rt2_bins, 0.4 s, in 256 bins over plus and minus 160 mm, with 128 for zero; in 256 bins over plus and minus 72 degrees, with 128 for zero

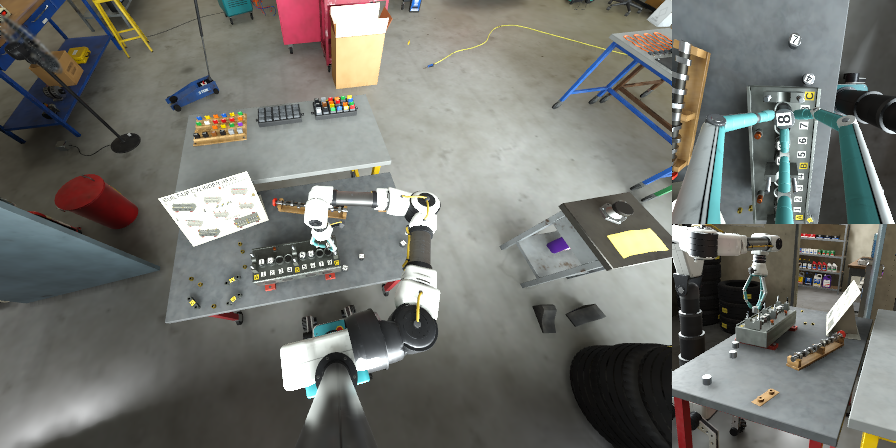R 423 -66 199, -1 -9 -100, -86 51 -4, 26, tips 0 -22 199, 19 11 199, -12 8 199. Base. Camera 44 -20 1143, 45 -10 -89, -23 -97 0

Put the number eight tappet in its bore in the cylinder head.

0 128 129 105 128 128 128 238 128 128 128 128 128 128 128 128 128 128 128 128
